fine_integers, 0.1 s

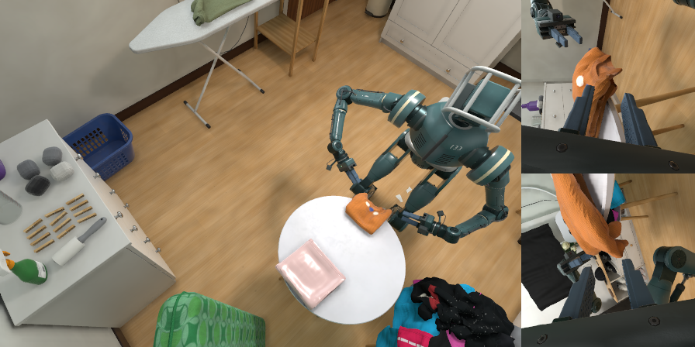R 352 -165 748, 12 91 -39, -14 -37 -92, 34. L 324 123 742, 17 -92 -35, 4 36 -93, 33. Base. Camera 1215 -14 2134, -34 -33 -88, -73 68 2
35161,-16457,74818,-19565,2176,-328,3402,32407,12342,74191,-951,24468,-16874,3331,0,0,0

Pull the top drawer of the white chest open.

35163,-16457,75268,-19570,2162,-309,3402,32407,12343,74641,-948,24461,-16888,3331,-18,1,0
